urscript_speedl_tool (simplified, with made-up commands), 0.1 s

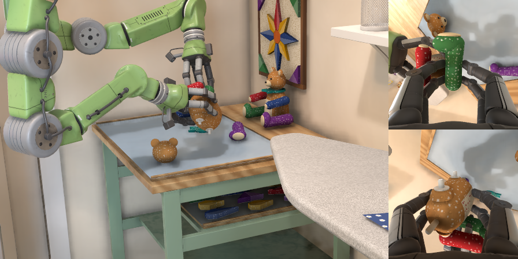R 2 438 1703, 69 47 55, -72 44 53, 65, tips 20 -40 146, 18 41 147, -18 43 146, -18 -41 146. L -1 402 1776, 7 88 -47, 35 42 84, 26, tips 18 22 146, 18 -21 146, -18 -19 145, -18 21 145. Base. Camera 577, -1 28 96, 100 4 0

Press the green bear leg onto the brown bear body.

right: speedl(in_tool([-0.011, 0.000, -0.002, 0.00, 0.00, 0.00]), a=5)
right: rq_move(153)
right: set_thumb([0.000, 0.000, 0.000])
right: set_index([0.000, 0.000, 0.000])
right: set_middle([0.000, 0.000, 0.000])
right: set_ring([0.000, 0.000, 0.000])
left: speedl(in_tool([-0.002, -0.001, 0.007, 0.00, 0.00, 0.00]), a=5)
left: rq_move(232)
left: set_thumb([0.000, 0.000, 0.000])
left: set_index([0.000, 0.000, 0.000])
left: set_middle([0.000, 0.000, 0.000])
left: set_ring([0.000, 0.000, 0.000])
set_base([0.000, 0.000, 0.00])
